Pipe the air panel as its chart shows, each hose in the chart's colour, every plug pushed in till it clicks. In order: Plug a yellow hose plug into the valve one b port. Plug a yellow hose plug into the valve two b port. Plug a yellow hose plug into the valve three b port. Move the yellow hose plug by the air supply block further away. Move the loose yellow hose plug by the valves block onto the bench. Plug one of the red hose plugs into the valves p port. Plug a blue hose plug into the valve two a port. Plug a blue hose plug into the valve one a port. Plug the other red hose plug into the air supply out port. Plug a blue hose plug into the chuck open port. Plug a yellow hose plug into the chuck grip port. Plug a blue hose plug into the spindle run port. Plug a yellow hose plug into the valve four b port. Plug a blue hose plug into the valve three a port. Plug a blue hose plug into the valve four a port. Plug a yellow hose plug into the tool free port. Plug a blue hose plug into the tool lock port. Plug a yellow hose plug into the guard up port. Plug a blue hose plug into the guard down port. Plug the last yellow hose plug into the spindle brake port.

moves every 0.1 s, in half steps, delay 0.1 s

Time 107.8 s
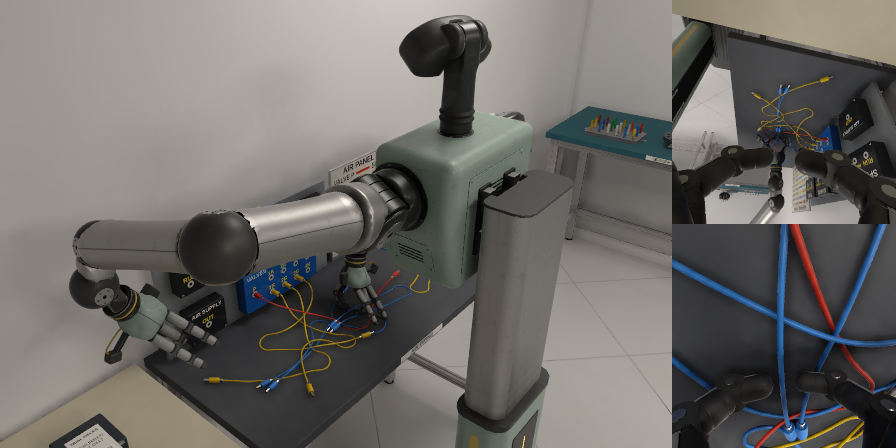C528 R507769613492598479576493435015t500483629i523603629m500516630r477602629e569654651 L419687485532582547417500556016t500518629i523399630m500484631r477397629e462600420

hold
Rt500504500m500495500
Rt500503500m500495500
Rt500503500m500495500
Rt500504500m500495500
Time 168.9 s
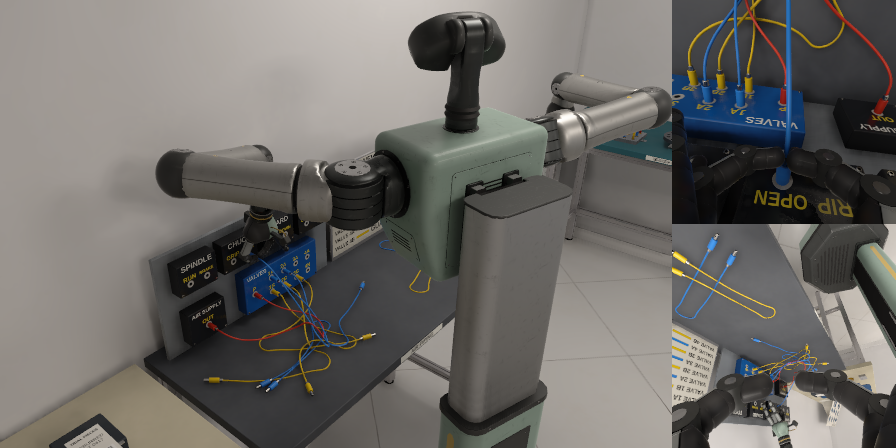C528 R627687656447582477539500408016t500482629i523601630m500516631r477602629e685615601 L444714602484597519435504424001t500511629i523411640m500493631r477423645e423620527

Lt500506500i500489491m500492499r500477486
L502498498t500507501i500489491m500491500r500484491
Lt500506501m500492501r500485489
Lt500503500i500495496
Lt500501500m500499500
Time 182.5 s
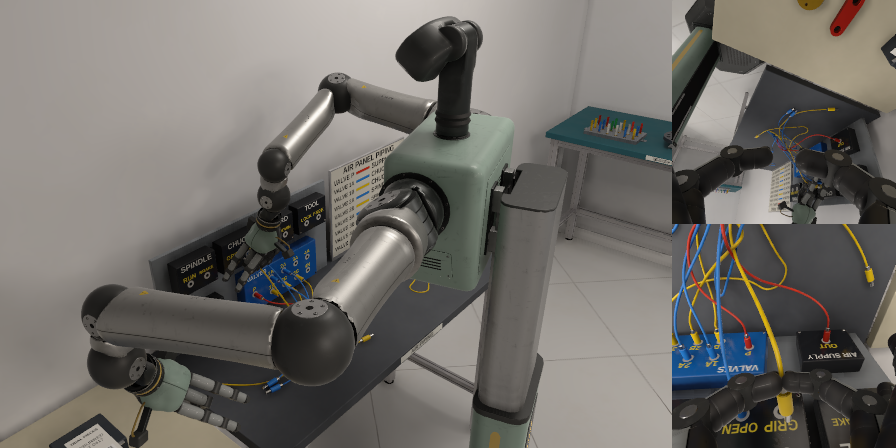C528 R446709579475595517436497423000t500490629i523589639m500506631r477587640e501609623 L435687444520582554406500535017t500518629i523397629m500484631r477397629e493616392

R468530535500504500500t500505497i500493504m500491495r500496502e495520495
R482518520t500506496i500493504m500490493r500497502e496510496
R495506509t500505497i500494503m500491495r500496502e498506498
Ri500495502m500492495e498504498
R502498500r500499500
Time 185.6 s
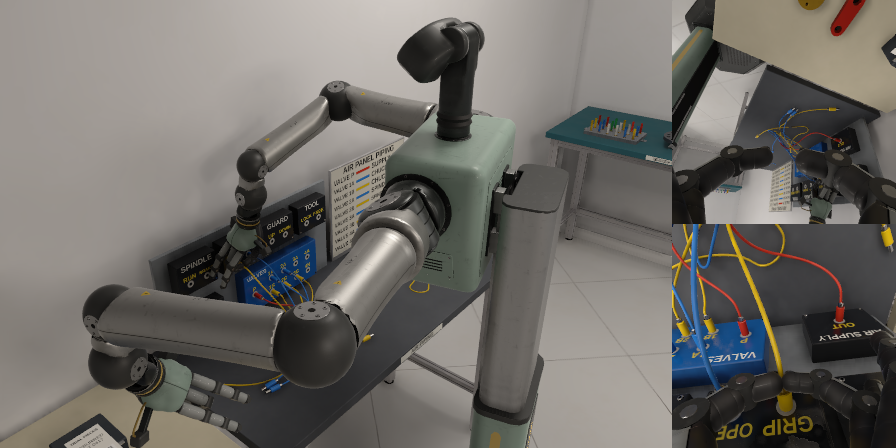C528 R435715591480597514432497427000t500490629i523580644m500506631r477580644e501614623 L435687444520582554406500535017t500518629i523397629m500484631r477397629e493616392

Ri500508496r500508495
R492496513t500506497m500490494r500505497
R499498506
R504500498t500507496m500488493r500501500
R509504493m500488492r500499500
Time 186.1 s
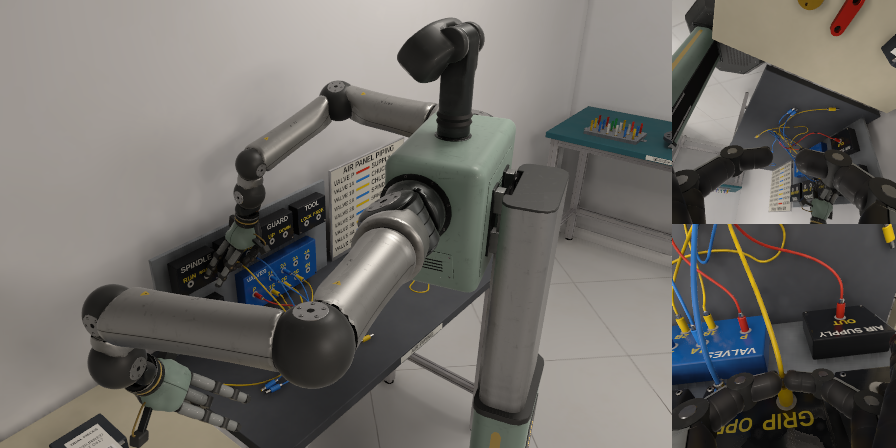C528 R434715591480597514432497427001t500489630i523591638m500508632r477589639e501614624 L435687444520582554406500535017t500518629i523397629m500484631r477397629e493616392

R509502493t500508495i500499500m500487491r500498501
hold
Rt500509495i500497502m500485491r500497502
Rt500509494i500494503m500485490r500496502
R504498500t500510494m500484490r500495502
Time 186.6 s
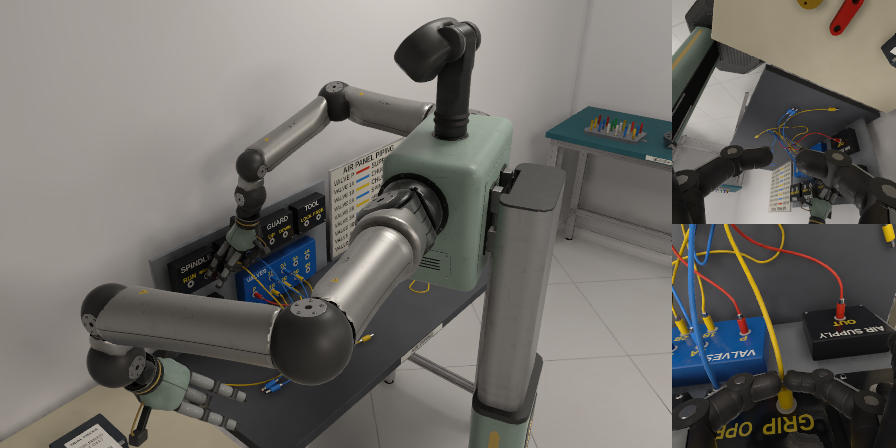C528 R435715591480597514431496427001t500489630i523590639m500507632r477587640e501614624 L434687444520582554406500535017t500518629i523397629m500484631r477397629e493616392

Ri500495503m500483489r500496502
Rt500511493i500496502m500483488r500496502
Ri500495502m500482488r500496502
R504498500
hold
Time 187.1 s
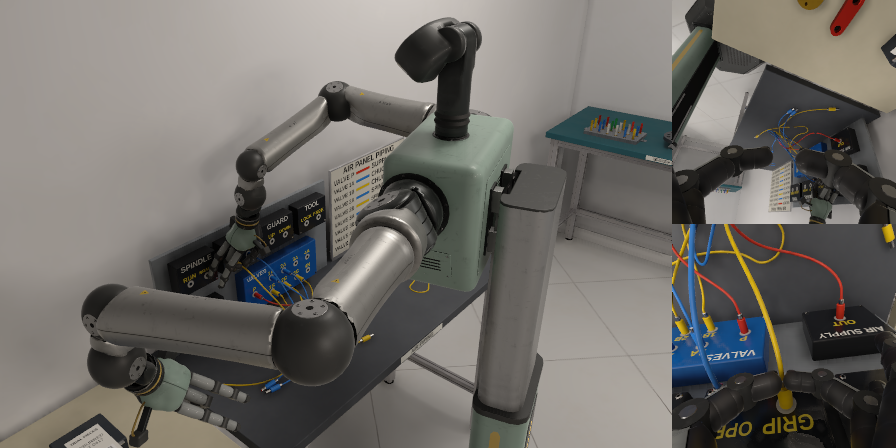C528 R435715591480597514431496427001t500489630i523580644m500507632r477581643e501614624 L435687444520582554406500535017t500518629i523397629m500484631r477397629e494616392

Ri500499501r500497501
hold
Ri500499501r500498501
Rt500509494i500502499m500485489r500502499
Rt500502496i500512493m500495494r500506497
Rt500495499i500517490m500505497r500514493
Rt500494499i500516490m500509498r500516491
Rt500493500i500512491m500510500r500515490
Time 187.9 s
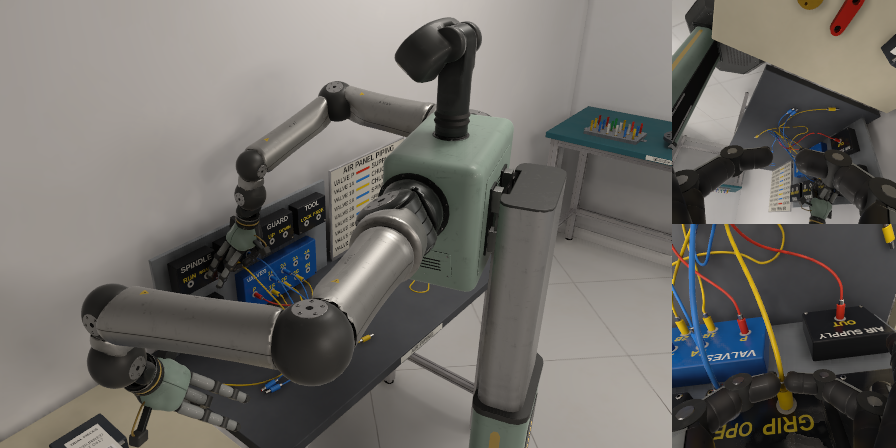C528 R435715591480597514431497427005t500487629i523592637m500509630r477588640e501614624 L435687444520582554406500535017t500518629i523397629m500484631r477397629e494616392

R502498502t500496500i500509493m500506501r500512491
hold
Rm500500501
R511490495m500499500
R522476484
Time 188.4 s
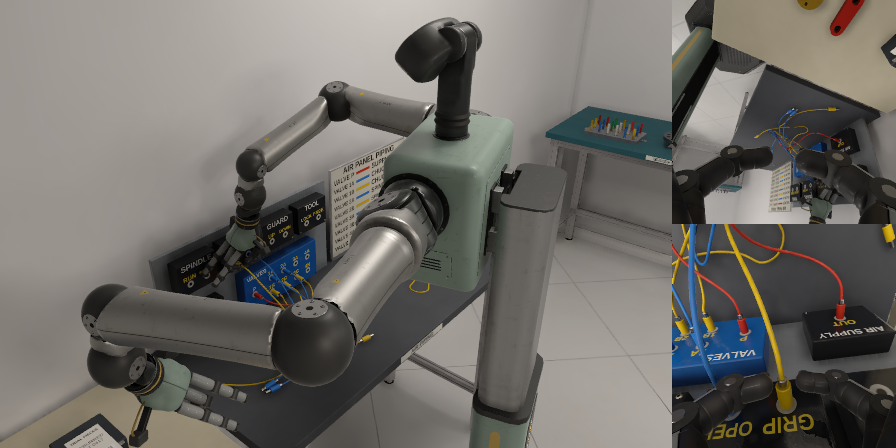C528 R435715591480597514431497427017t500482628i523603629m500517631r477603629e501614624 L435687444520582554406500535017t500518629i523397629m500484631r477397629e493616392

R546460483500506502500
R575450493502516502500e520462520
R602460510504528502500e527444523
R614478527504536502500e530438520
R616494544504540502500e533458528
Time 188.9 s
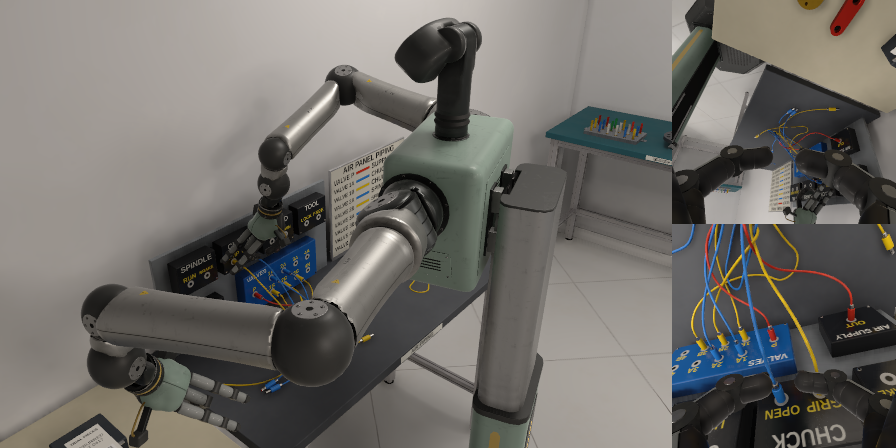C528 R453705590480596519422496438017t500482629i523603629m500516630r477603629e506605628 L435687444520582554406500535017t500518629i523397629m500484631r477397629e494616392

R612502557504544502500e535462526
R609506565504546500500e535472528
R605506569506546501500e536488534
R603510568506544501500e538502539
R603516570506544501500e540510541
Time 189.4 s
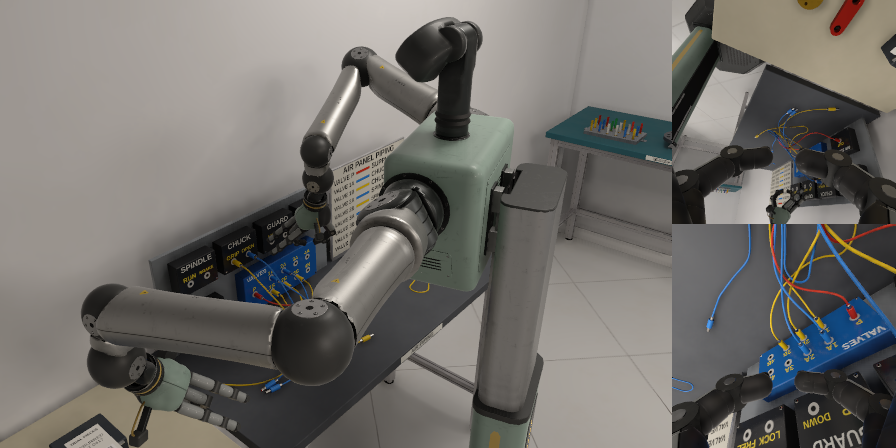C528 R482706606487595530403495475017t500482629i523603629m500516630r477603629e516596637 L435687444520582554406500535017t500518629i523397629m500484631r477397629e493616392

R599526570506544501500e536520538
R595542569506544501500e534532538
R583562564506540501500
R572578559506534499500
R557592549504528498500
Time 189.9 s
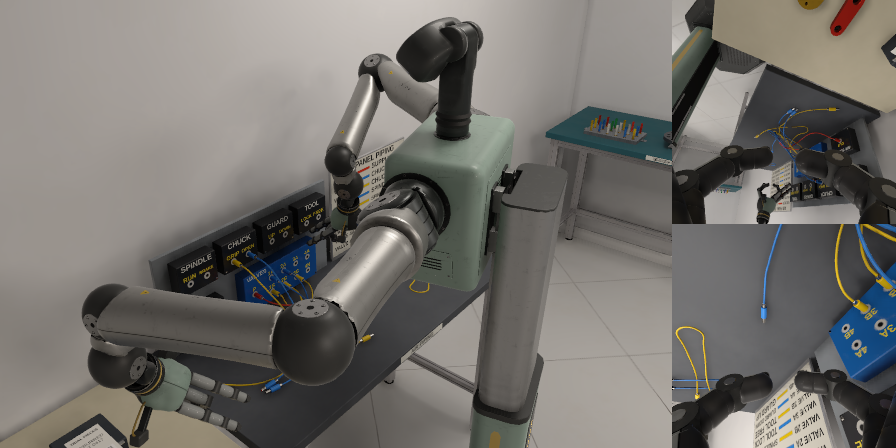C528 R508721626501593538402494517017t500482629i523603629m500516630r477603629e528607650 L435687444520582554406500534017t500518629i523397629m500484631r477397629e493616392

R540604537502520500500
R527612525502514500500e505596513
R516618516502508500500e509610507
R507608509e521608507
R504592504e528596503
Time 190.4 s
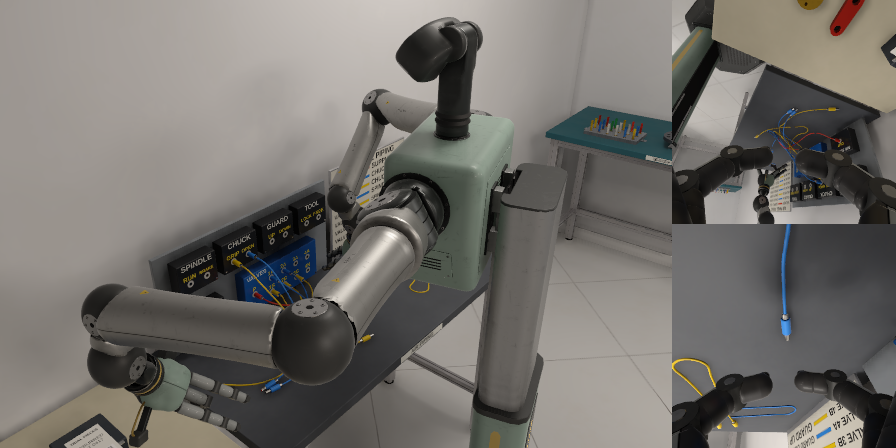C528 R515748632507592539404495528017t500482629i523603629m500516630r477603629e530628653 L435687444520582554406500534017t500518629i523397629m500484631r477397629e493616392

R502572502e528578501
R502546500e518548498
R502524500e508520499
Re504506500
hold
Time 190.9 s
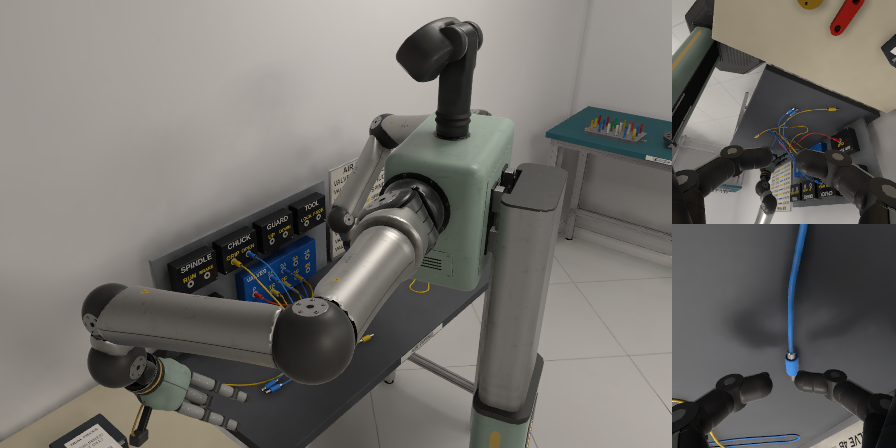C528 R515762633506592539404494528017t500482629i523603629m500516630r477603629e535645653 L435687444520582554406500535017t500518629i523397629m500484631r477397629e493616392

hold
R500502500
R494516503e504518496
R487530505e511532495
R491534505500500502500e509530495
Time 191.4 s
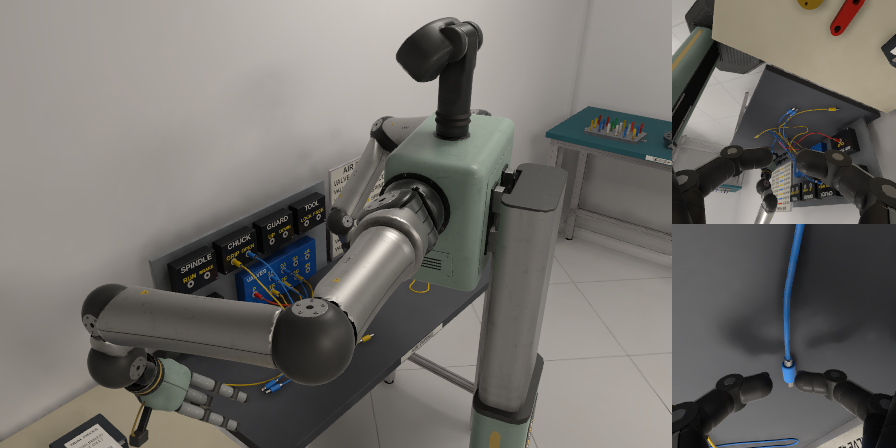C528 R513765633506592539404494528017t500482629i523603629m500516630r477603629e535647653 L435687444520582554406500535017t500518629i523397629m500484631r477397629e493616392

R496528502e509526495
R500516502e508518497
hold
Rt500500501
R502500500
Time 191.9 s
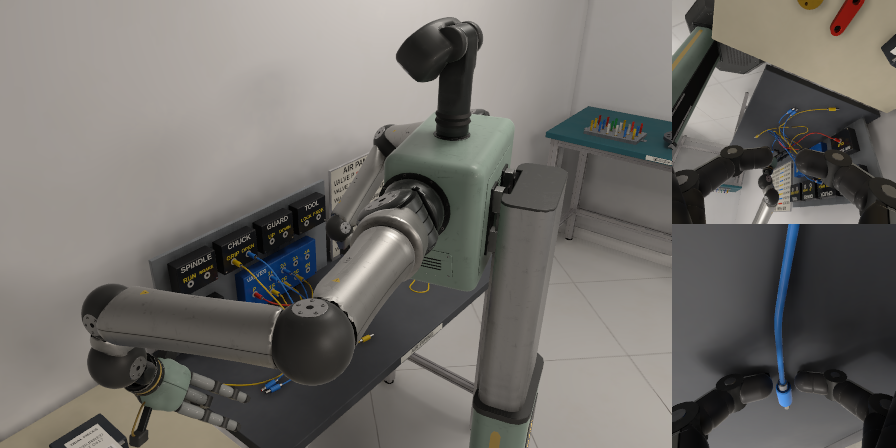C528 R512770633505592539404494528016t500482628i523603629m500516630r477603629e537653652 L435687444520582554406500535017t500518629i523397629m500484631r477397629e493616392

Rt500501501m500498500
Rt500504501m500495500
hold
Rt500504500m500495500
Rt500504500m500495500
Rm500495500
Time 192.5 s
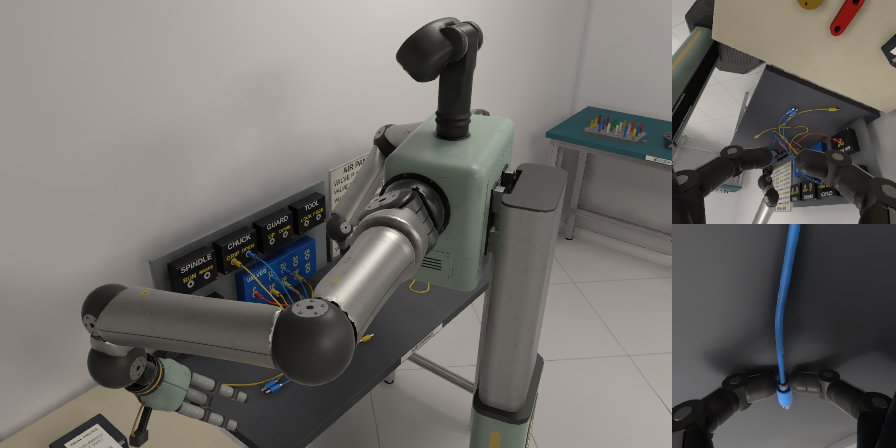C528 R512770633505592539404494528005t500487629i523603629m500510631r477603629e538653652 L435687444520582554406500535017t500518629i523397629m500484631r477397629e493616392

Rt500503500m500495500
Rt500499500m500499499
Rt500503498i500498501m500494496r500498501
Rt500504498i500496503m500493496r500496503
Ri500495504m500492496r500495504
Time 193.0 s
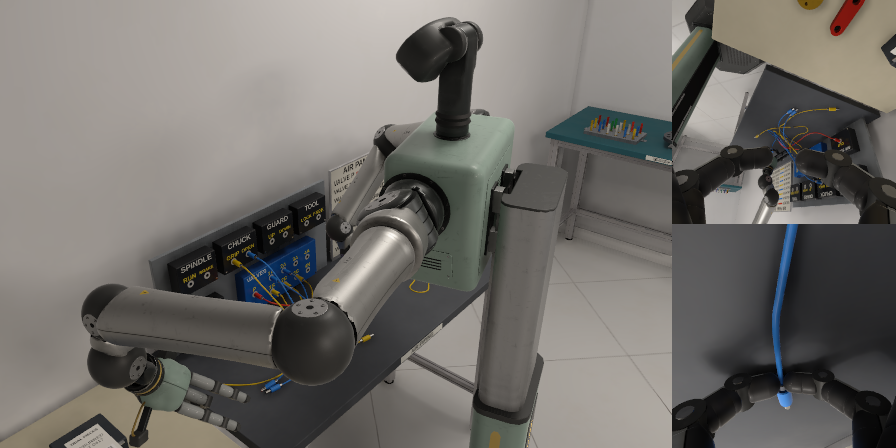C528 R512770633505592539404494528002t500488629i523601630m500507630r477601631e538653652 L435687444520582554406500535017t500518629i523397629m500484631r477397629e493616392

R504488500t500505498i500494505r500494505
R504472498t500506497i500494505m500491495r500494505
R506450497i500494505m500490494r500494505
R506428497i500493505m500491495r500493504
R506408499t500505497i500493504r500494504e496442516
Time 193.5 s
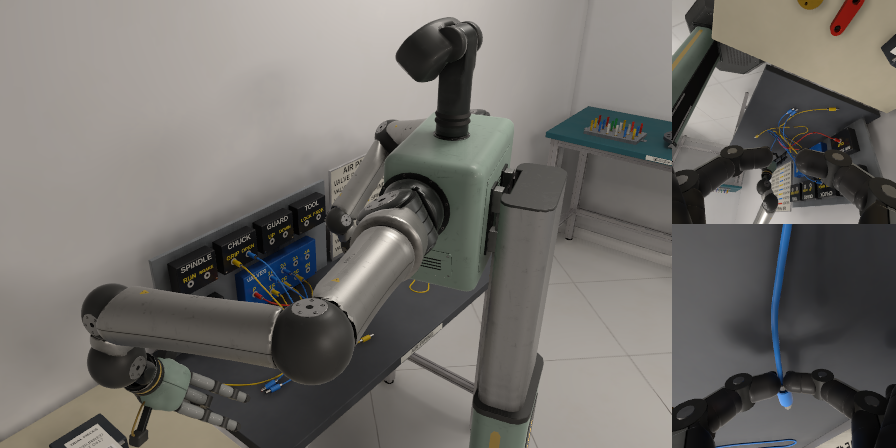C528 R513762633505592539404493528001t500488629i523594636m500507631r477593637e539650653 L435687444520582554406500535017t500518629i523397629m500484631r477397629e493616392

R502390498t500506497i500493504m500490494r500495503e475406511
R498386496500498498500t500507496i500493504m500489493r500493504e462384502
R493386491500496498500t500508495i500493504m500487492e461378491
R482388482500492498500t500509495i500493504m500486491r500495503e460380479
R473392471500488498500t500510494i500494503m500485490r500496502e459384469
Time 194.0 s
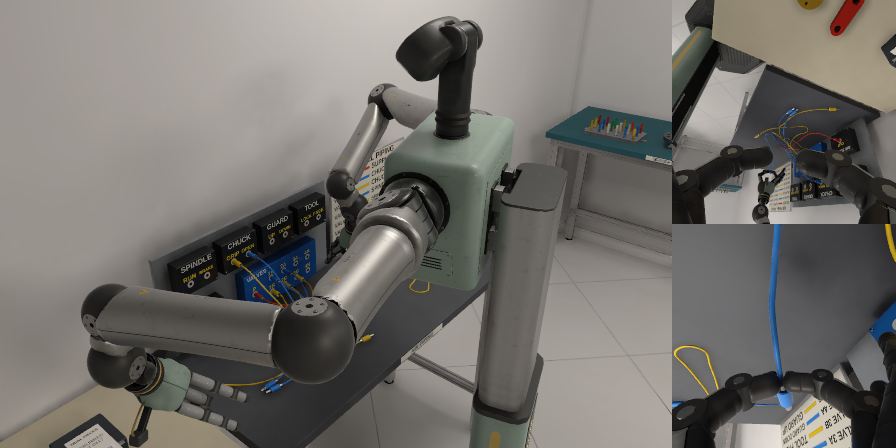C528 R511732631503592539404493525001t500488629i523583643m500507631r477583643e534625655 L435687444520582554406500535017t500518629i523397629m500484631r477397629e493616392

R458404459498484498500e453394450
R446416447498480498500m500484490e452408446
R433436436498474498500r500498501e448438442
R424454429498470500500t500507496i500499500m500489493e444442431
R422474426496470500500t500505498i500498501m500493496r500498501e444458427
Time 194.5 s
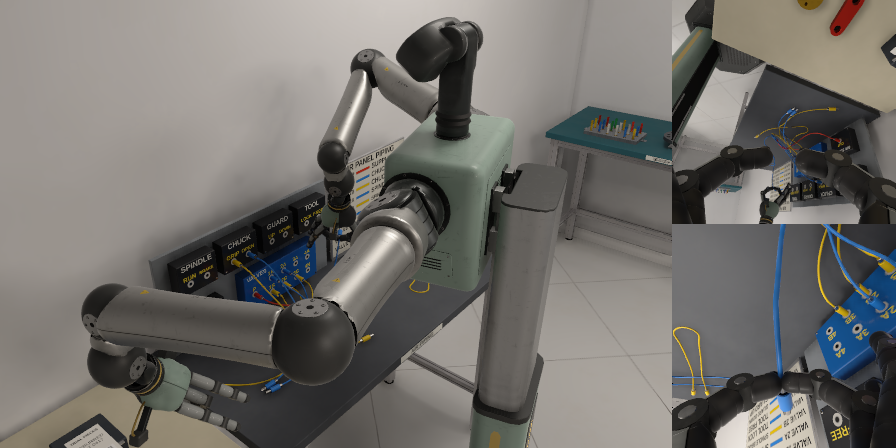C528 R494710615496593537400494504000t500489629i523578645m500505631r477579645e519596640 L435687444520582554406500535017t500518629i523397629m500484631r477397629e493616392

R416482424496470500500i500499500r500499500e447478433
R416492424496468500500e451498440
R416496426496468500500t500505497e453504438
R416498426496468500500e457506439
R416498426496468500500e461508439
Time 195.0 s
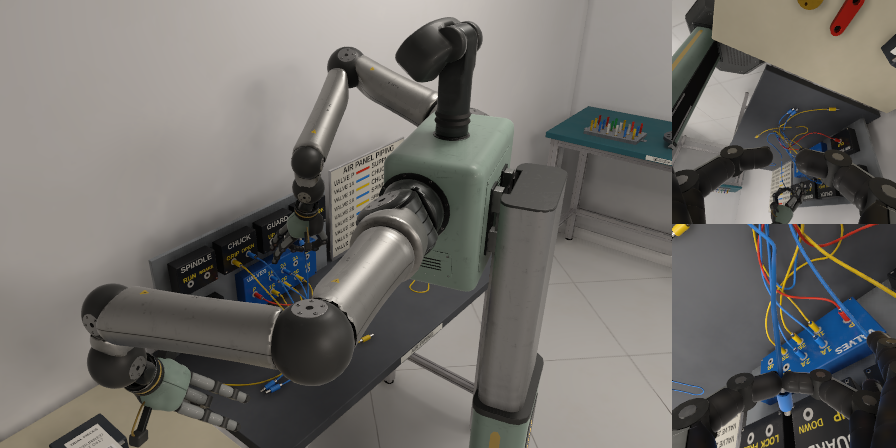C528 R473707596488594533403495477000t500489629i523577645m500506631r477578645e508594625 L435687444520582554406500535017t500518629i523397629m500484631r477397629e493616392

R416496422496468500500i500501500m500492495
R418496422498468500500
R418498422498468500500
R418502422496468500500
R420508424496468500500t500506496m500490494
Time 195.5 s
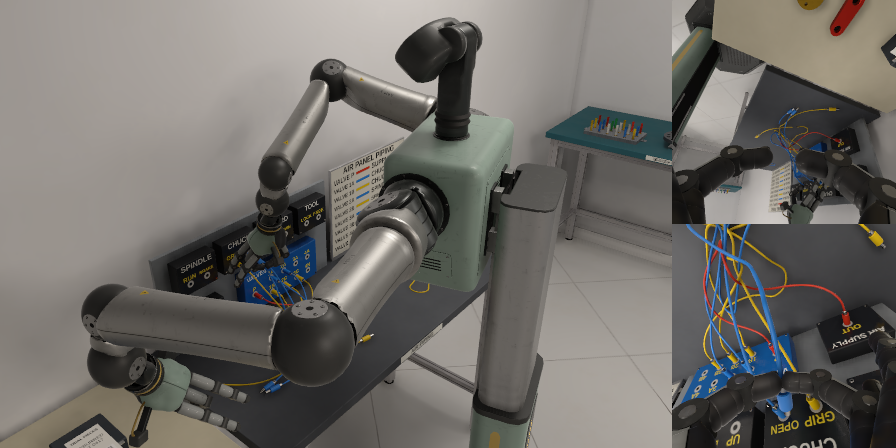C528 R447707572480595525415496447000t500489629i523578645m500506631r477578645e496598605 L435687444520582554406500535017t500518629i523397629m500484631r477397629e493616392

R420514424498468500500t500507496m500489493
R419524432498470500500m500490494
R416532442498472500500m500488492
R422528477498480500500t500508495m500487491e483562456
R432518510498490502500t500509494m500486490e488562481
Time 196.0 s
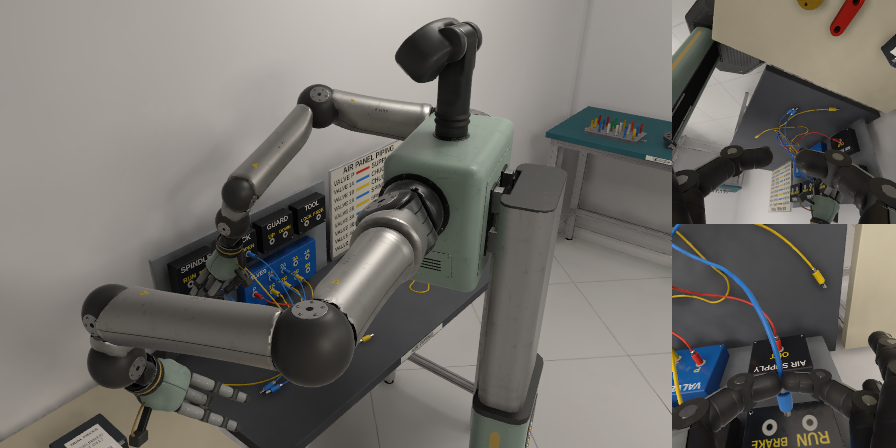C528 R426713555477596518431497428000t500489629i523578645m500506631r477578645e491606589 L435687444520582554406500535017t500518629i523397629m500484631r477397629e493616392

R454510529498496502500t500510493m500484489e495540495
R475504527t500509494m500486490e497522494
R490500515t500508495i500499500m500487491r500499500
Rt500505497m500491495
R504496500m500492495
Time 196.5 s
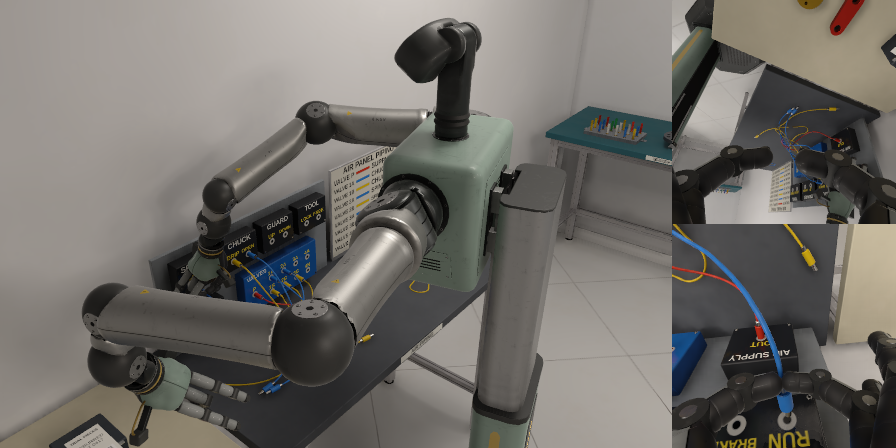C528 R416716560476596516433496426000t500490629i523577645m500506631r477577645e489615587 L435687444520582554406500535017t500518629i523397629m500484631r477397629e494616392

hold
hold
Rr500501500
hold
R499496506498504498500
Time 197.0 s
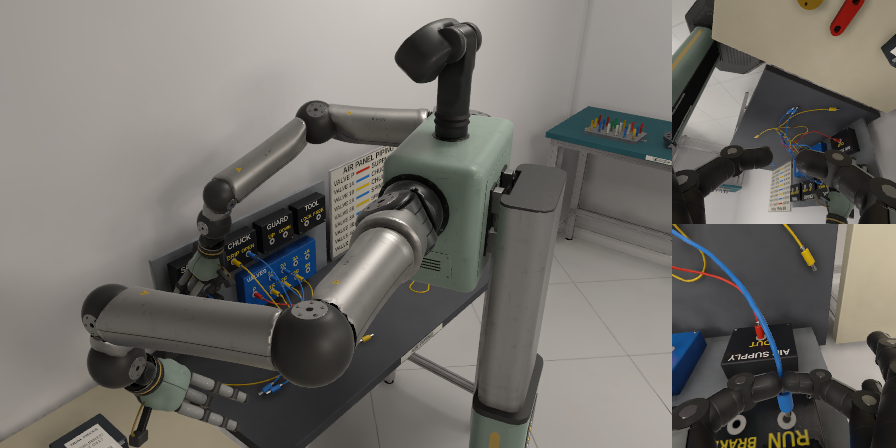C528 R416716560476596517433496426000t500490629i523577645m500506631r477578645e489615587 L435687444520582554406500535017t500518629i523397629m500484631r477397629e494616392

R495496509496508496500
R495498509
R497498508
R497498506500502500500
R497498506
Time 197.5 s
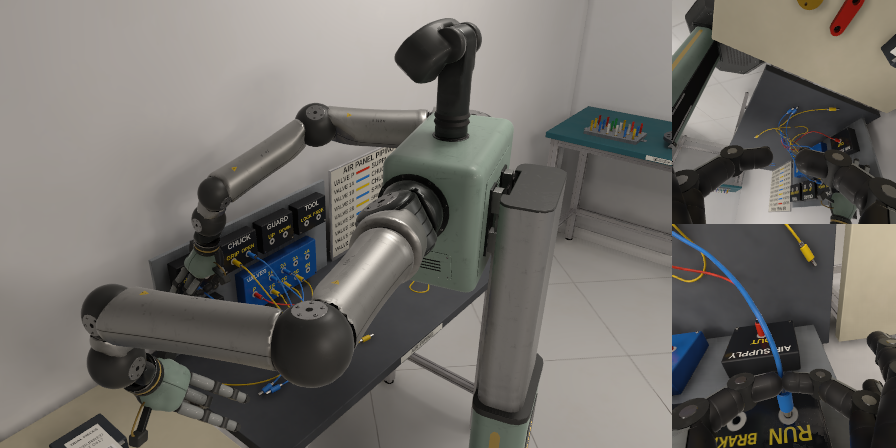C528 R414715562479596516430496428000t500490629i523577645m500506631r477578645e489616586 L435687444520582554406500535017t500518629i523397629m500484631r477397629e494616392

R499498506
R497498508i500501500m500491495
Rt500506496m500490493
Rt500507495m500488492
Rt500508495m500487491
Rt500509494m500486490
